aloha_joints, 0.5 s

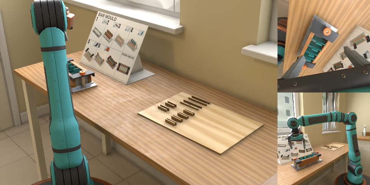R joints -77 7 92 -14 87 118, 258 614 961, 20 -17 -96, 63 77 0, 110. Camera -245 -1209 1561, 41 80 -43, 88 -47 -3
[-1.343, 0.122, 1.613, -0.240, 1.526, 2.056, 1.00]

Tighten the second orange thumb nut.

[-1.414, 0.048, 1.675, -0.504, 1.495, 1.755, 1.00]
